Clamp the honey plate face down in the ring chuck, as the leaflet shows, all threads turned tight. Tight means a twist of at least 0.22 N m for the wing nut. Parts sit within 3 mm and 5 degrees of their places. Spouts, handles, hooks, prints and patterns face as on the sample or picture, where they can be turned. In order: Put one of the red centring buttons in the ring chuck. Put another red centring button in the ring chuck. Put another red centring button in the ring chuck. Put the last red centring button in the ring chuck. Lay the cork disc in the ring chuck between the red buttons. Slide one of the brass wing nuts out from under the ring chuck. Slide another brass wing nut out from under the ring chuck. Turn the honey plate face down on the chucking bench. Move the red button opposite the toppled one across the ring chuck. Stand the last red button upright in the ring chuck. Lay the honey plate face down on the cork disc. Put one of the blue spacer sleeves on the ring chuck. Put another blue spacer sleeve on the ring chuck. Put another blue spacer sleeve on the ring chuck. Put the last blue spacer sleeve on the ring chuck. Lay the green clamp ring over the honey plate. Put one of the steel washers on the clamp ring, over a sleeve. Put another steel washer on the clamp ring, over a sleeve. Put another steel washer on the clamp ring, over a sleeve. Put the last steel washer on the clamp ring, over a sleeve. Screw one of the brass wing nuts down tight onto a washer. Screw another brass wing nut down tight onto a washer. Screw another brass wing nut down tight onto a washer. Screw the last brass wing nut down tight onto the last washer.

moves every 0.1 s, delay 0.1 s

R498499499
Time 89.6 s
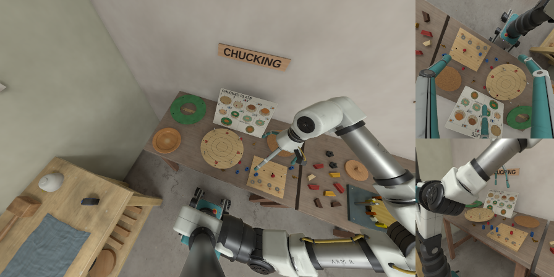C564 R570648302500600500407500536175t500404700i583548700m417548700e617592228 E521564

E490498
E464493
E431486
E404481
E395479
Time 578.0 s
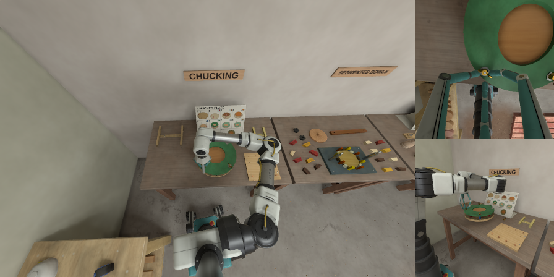C558 R491722333500600500587500451025t500481700i517509700m484510700e579661337 E490558

R495499502500570500500
R496499502500560500500
R497499502500550500500i497500500
R498499502500544500500i496500500
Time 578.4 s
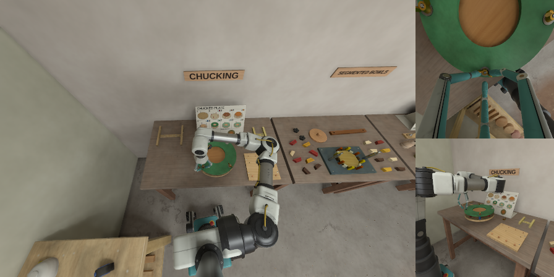C558 R490722334500600500528500404025t500483699i518509699m484510700e577662337 E490558

R499499502500542500500i494500499
R500499501500541500500
R501499501500541500500t500498500i492500498
R501499501500541500500i490501498
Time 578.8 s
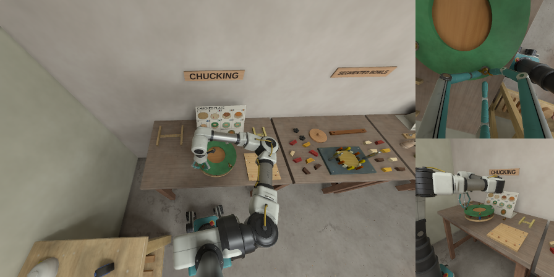C558 R489722335500600500482500402026t500483699i521508700m484510700e577662337 E490558

R502499501500537499500i488501498
R503499500500529499500t500498501i486502498e502498500
R503499499500522499500t500497501i485503497
R500499498500496500500i483503497
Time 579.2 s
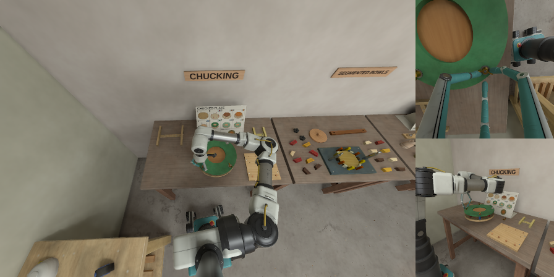C558 R489722336500600500446500416027t500483699i523507701m484510700e577663337 E490558

R500499497t500496501i481503497
Ri480504496
Rt500496501i480503496
Rt500495500i480503495
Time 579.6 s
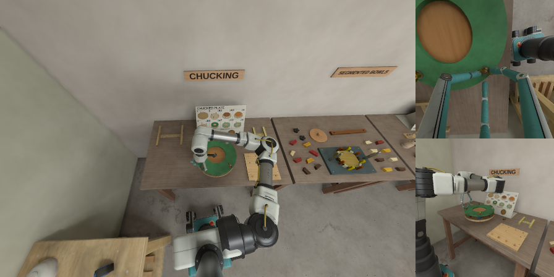C558 R489722336499600500448500414026t500483700i521508701m484510700e577662337 E490558

R499499498500499500500t500492500i482504495m498501500
R499499498500495500500i482505495
R499499498501490500500t500492501
R499499498501486500500t500492502i482506495
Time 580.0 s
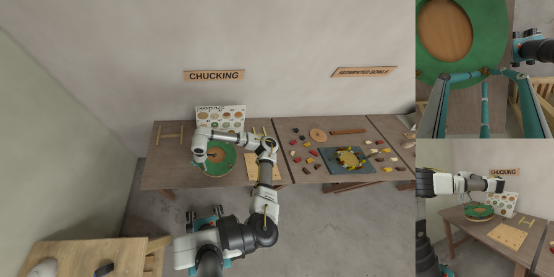C558 R488722335499600500451500413027t500482698i520508700m483510700e576662337 E490558

R499498498501484500500t500492502
R498498498500484500500t500492502
R498496498500485500500t500489501i488507496m497502500
R497487497t500491501i491507497m496502500
